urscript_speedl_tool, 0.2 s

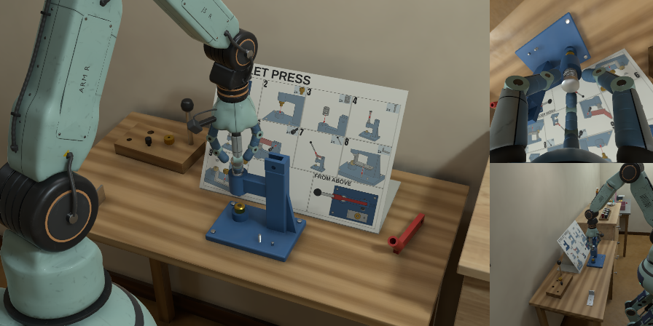R -47 800 1116, 0 100 1, -9 -1 100, 35, tips 0 -25 146, 22 13 147, -22 13 147. Base. Camera 1748, -2 59 81, 100 4 0

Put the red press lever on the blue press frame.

speedl(in_tool([0.000, 0.001, -0.060, 0.00, 0.00, 0.00]), a=5)
rq_move(193)
set_thumb([0.000, 0.000, 0.000])
set_index([0.000, 0.000, 0.000])
set_middle([0.000, 0.000, 0.000])
set_base([0.000, 0.000, 0.00])
